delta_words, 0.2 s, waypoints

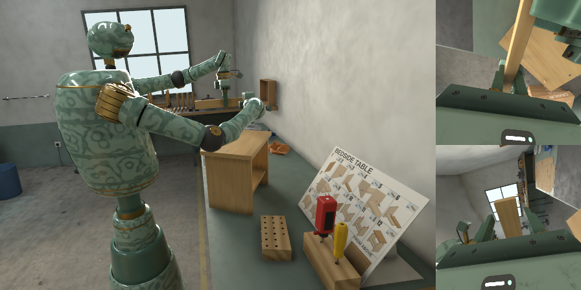R 120 195 1210, -10 0 100, 0 100 0, 62. L 23 203 1210, 0 100 -2, 10 -2 -99, 17. Base. Camera 1443, -2 32 95, 100 7 0

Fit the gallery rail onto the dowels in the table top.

R right 3 near 20 L up 1 tipaway 0 close 17 B500500500
